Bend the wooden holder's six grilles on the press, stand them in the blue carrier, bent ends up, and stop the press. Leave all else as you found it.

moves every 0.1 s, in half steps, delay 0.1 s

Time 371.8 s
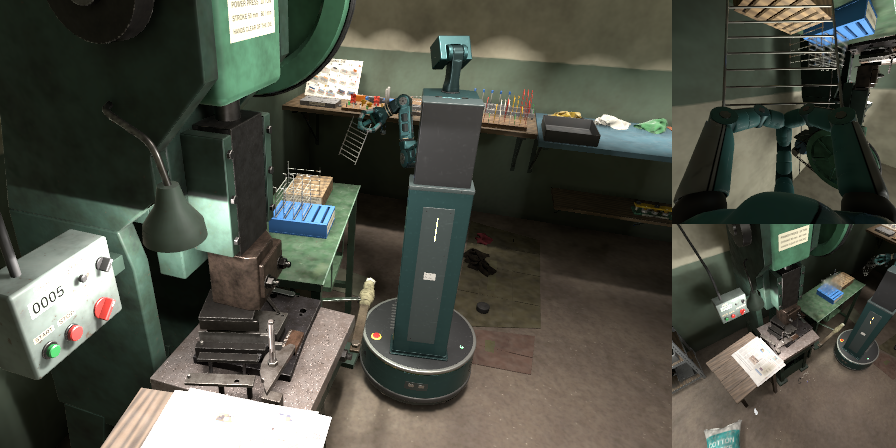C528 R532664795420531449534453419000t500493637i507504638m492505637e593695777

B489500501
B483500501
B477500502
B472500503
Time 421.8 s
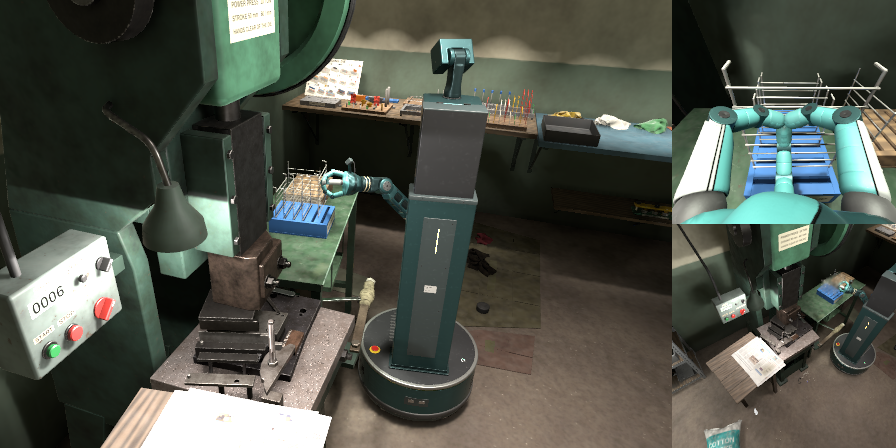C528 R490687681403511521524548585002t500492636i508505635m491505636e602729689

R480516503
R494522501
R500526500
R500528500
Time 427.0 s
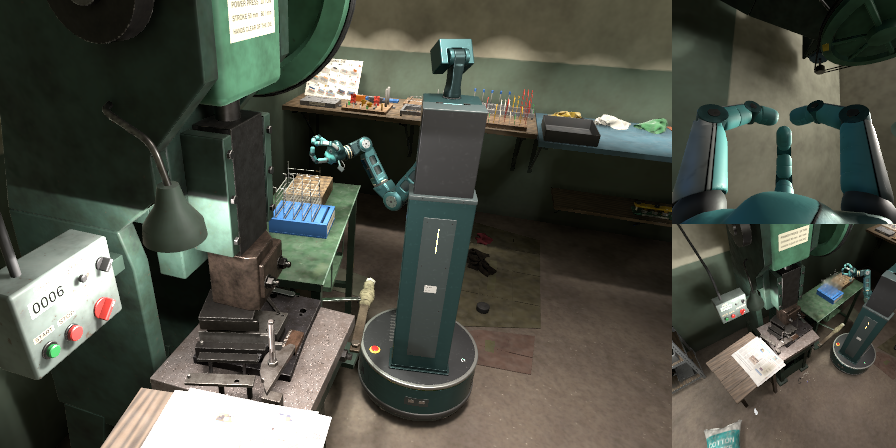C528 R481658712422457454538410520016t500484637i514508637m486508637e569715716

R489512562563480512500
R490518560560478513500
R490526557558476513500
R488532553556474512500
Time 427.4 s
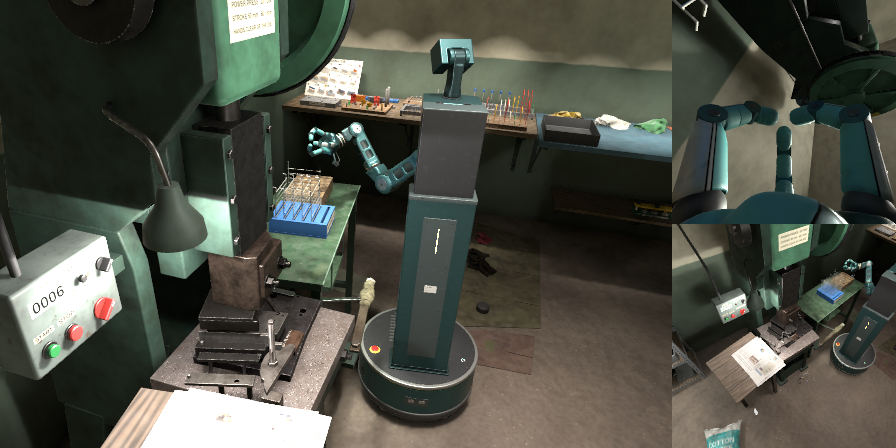C528 R479661725435478427547413484016t500484637i514508637m486508637e561703731

R486538549554474511500
R485542546552472511500
R486546542550470510500
R487550538548470509500
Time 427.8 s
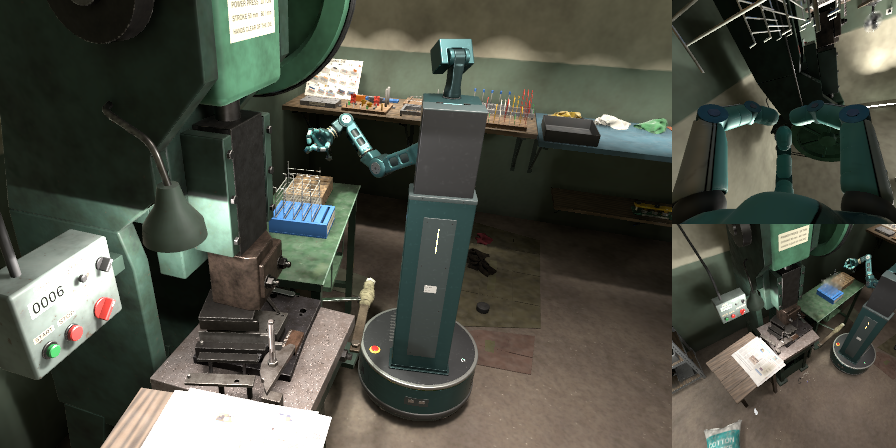C528 R477669735450503413558427464016t500484637i514508637m486508637e555688741

R488552533548470509500
R488554529547468507500
R490552523541470506500
R494540515532478504500
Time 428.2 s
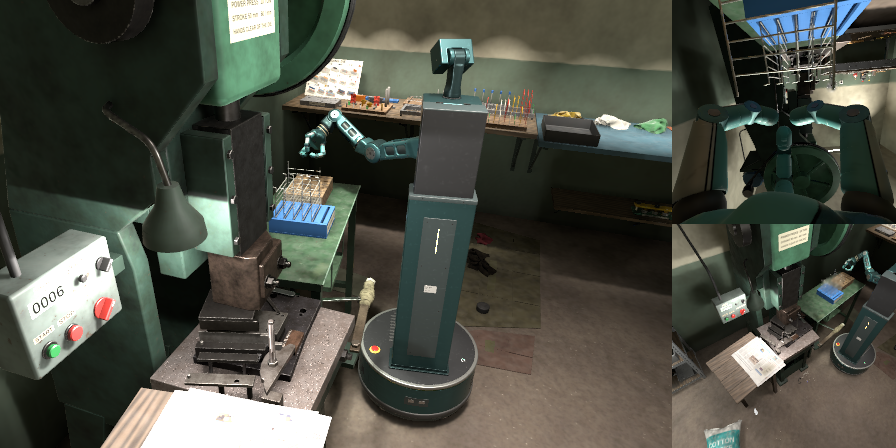C528 R475680743470532410572446457016t500484637i514508637m486508637e548673745

R496526509520486503500
R498512506512494501500
R499504502504498501500
hold
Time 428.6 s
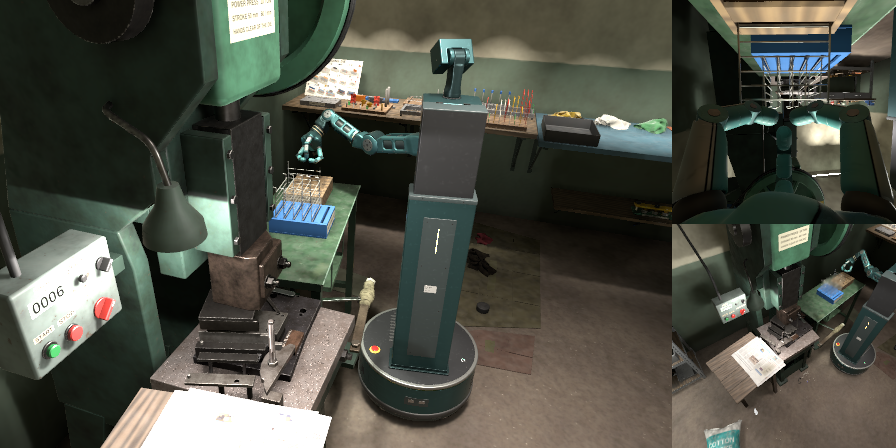C528 R473689746483549415580456459016t500484637i514508637m486508637e546666745

hold
hold
hold
R501500498
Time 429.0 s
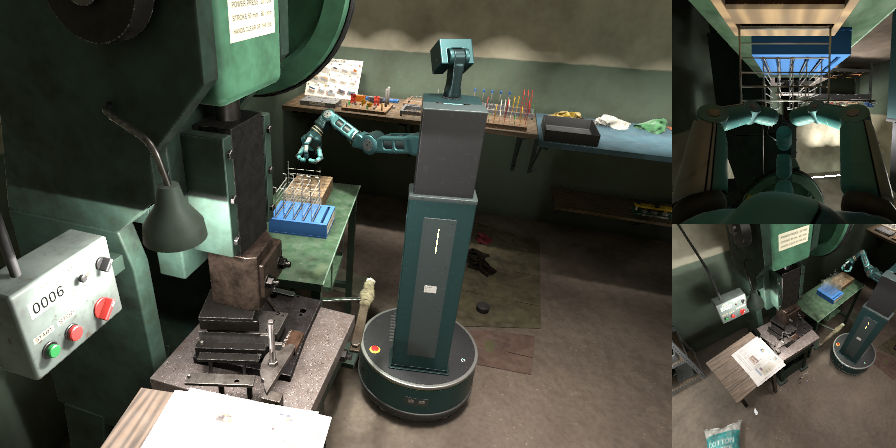C528 R473689746483550415580457459016t500484637i514508637m486508637e545666745

R500506487
R498514473
R494522458
R490526450
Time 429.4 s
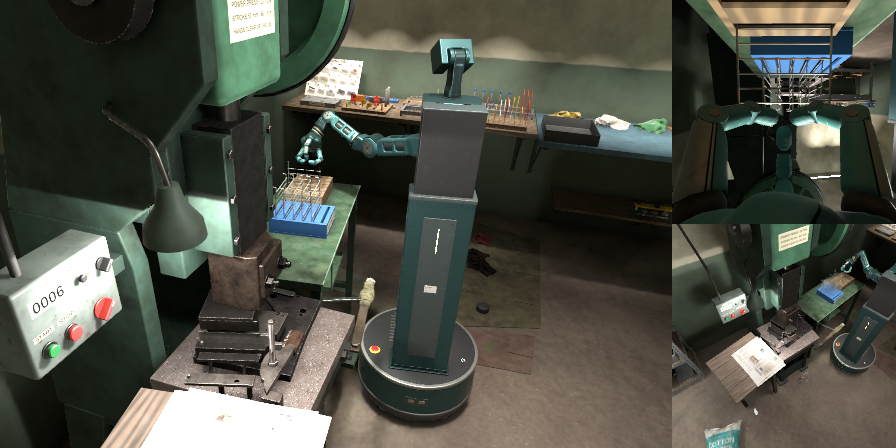C528 R473690743483550415580457458016t500484637i514508637m486508637e545670743

R491522456
R494516468
R497512480
R500508487
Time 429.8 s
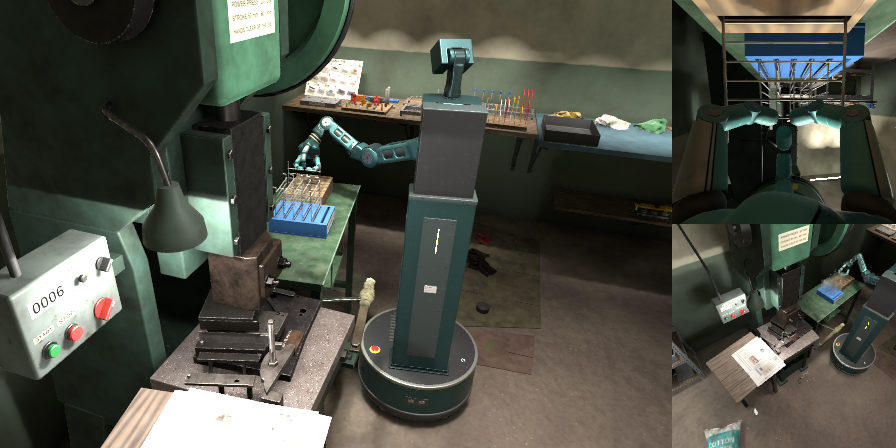C528 R471695734483550415580457458016t500484637i514508637m486508637e545678737

R499504494
hold
R500500500
hold
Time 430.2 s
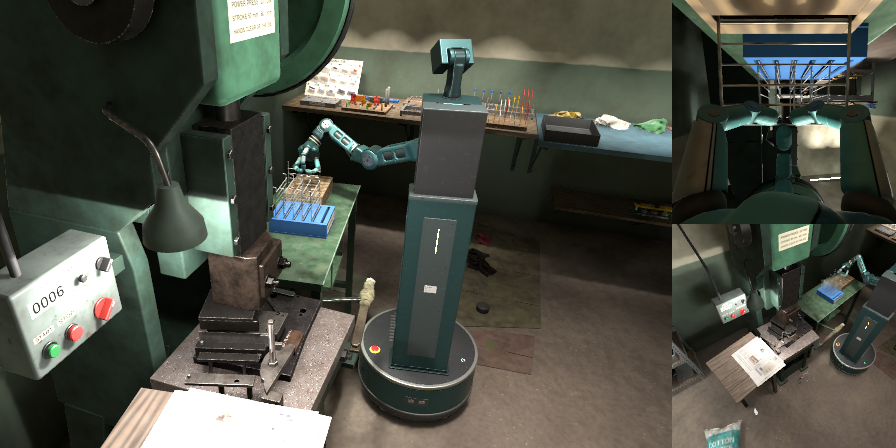C528 R471696732483550415580457459016t500484637i514508637m486508637e545680736

hold
hold
hold
hold
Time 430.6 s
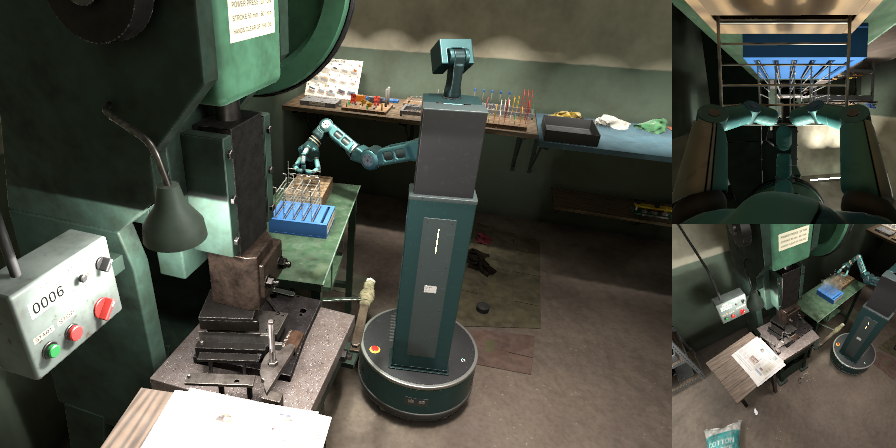C528 R471696732483550415580457459016t500484637i514508637m486508637e545680736

hold
hold
hold
hold
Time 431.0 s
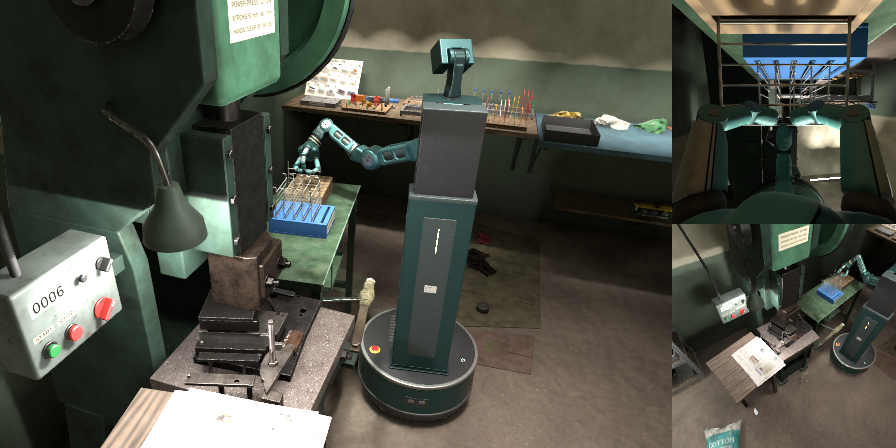C528 R471696732483550415580457459016t500484637i514508637m486508637e545680736

hold
Rt500505500i495497500m505497500
hold
Rt500505500i495497500
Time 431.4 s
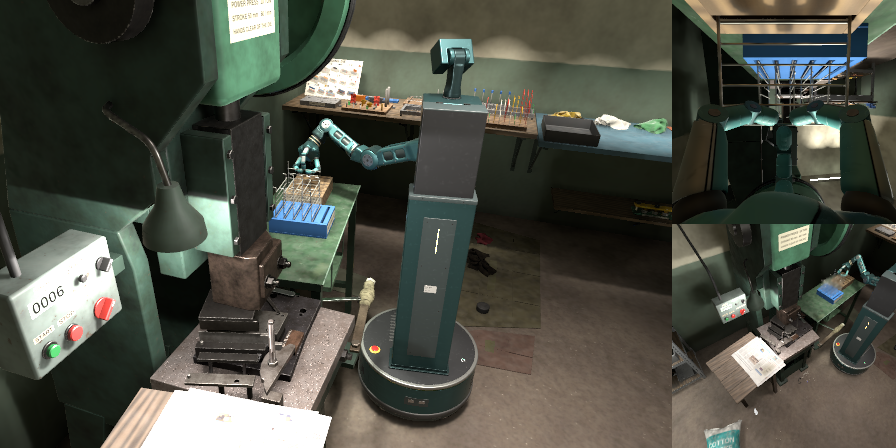C528 R471696732483550415580457459014t500485637i513508637m487508637e545680736

Rt500505500i495497500m505497500
Rt500505500i495497500m501500500
Rt500505500i495497500m500500499
Rt500501499i498499498m504498497
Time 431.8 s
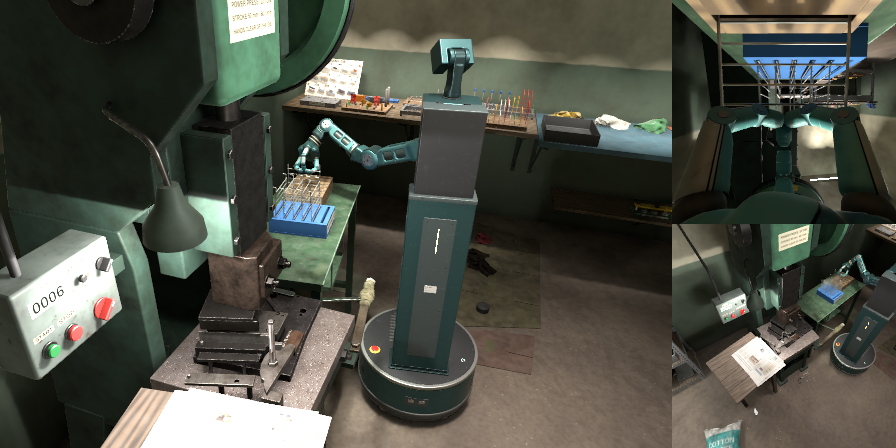C528 R471696732483550415580457459003t500492637i508504637m490506638e545680736

Rt500502497i496497495m507496495
R500496500
R502488501t500503498i495497496m507496496
R500472503
